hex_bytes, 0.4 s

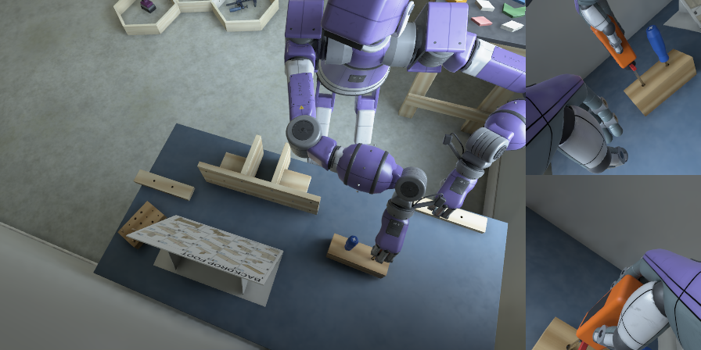R 268 966 205, -2 100 -5, -37 -5 -93, 35, tips 19 24 124, 22 74 126, 2 73 126, -13 59 120. L 426 971 332, 0 100 0, 52 0 85, 14, tips 15 -32 125, 21 -61 125, 4 -61 126, -13 -62 121. Base. Camera 1194, -7 91 41, 100 8 0

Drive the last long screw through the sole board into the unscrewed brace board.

80281069B800800800CB87EC7F380F800800800800800800800800800800800800800800800DA2800800800800800800800800800800800800800800800
